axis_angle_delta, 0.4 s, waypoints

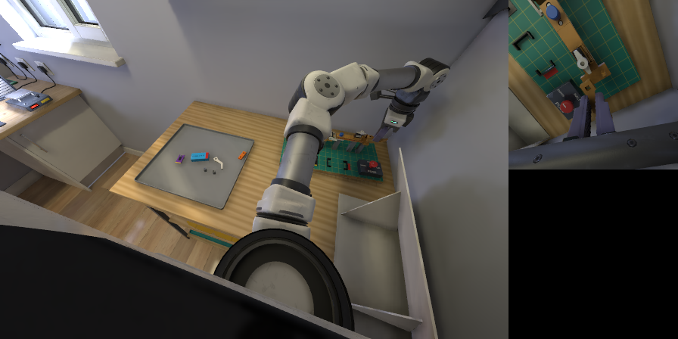R 830 -268 130, 1 0 -100, 97 -25 1, 9. Base. Head 18 54. Camera 239 23 571, 56 18 -81, 31 -95 0

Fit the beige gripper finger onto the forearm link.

position: 0.0 0.0 -0.5; rotation: 0.67 0.23 0.70 0.7; gripper: 0.0
base: 0.0 0.0 0.0
